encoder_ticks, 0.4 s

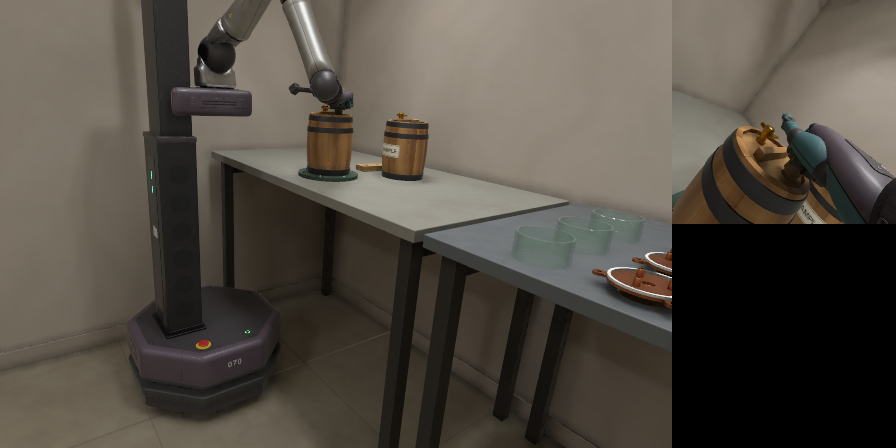R joints 71 49 -1 102 64 87 -153, 352 -262 992, 47 40 -79, 60 51 62, 0, tips 55 100 78, 23 47 57, 5 45 54, -13 44 53, -30 46 53. Torso joints 748. Base. Camera -486 -1409 1073, 57 76 -29, 81 -58 6
2859,2608,2042,3207,2777,3042,303,0,55,100,78,23,47,57,5,45,54,-13,44,53,-30,46,53,748,0,0,2048

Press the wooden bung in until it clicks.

2862,2615,2042,3217,2776,3037,288,0,55,100,78,23,50,56,5,48,52,-12,45,49,-30,46,52,747,0,0,2048
